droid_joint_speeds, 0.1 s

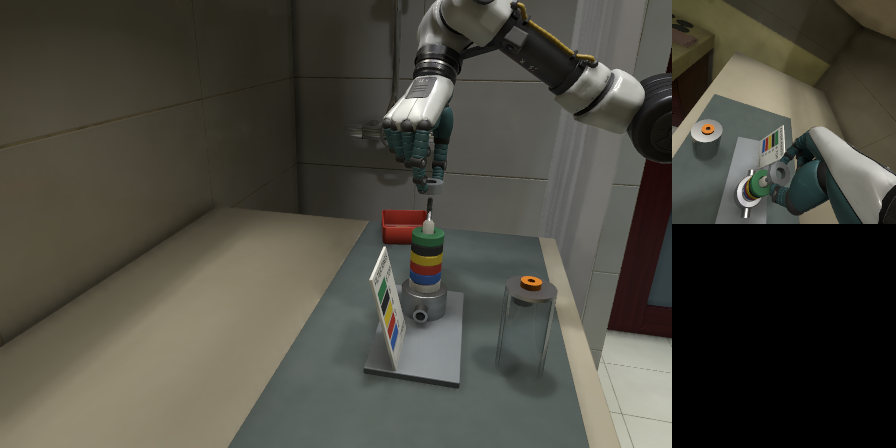R joints 49 21 73 52 -104 -42, 579 -295 221, -10 7 -99, 62 78 0, 16, tips 15 25 124, 15 68 125, 7 45 63, -10 42 56, -22 42 51. Torso joints 448. Base. Camera 718 346 410, -2 -93 -37, -100 2 -1

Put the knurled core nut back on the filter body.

[-0.08, -0.03, -0.03, -0.03, 0.09, -0.06, 0.99, 0.000, 0.000, 0.000, 0.000, 0.000, 0.000, 0.000, 0.000, 0.000, 0.000, 0.000, 0.000, 0.000, 0.000, 0.000, 0.000, 0.000, 0.000, 0.00]
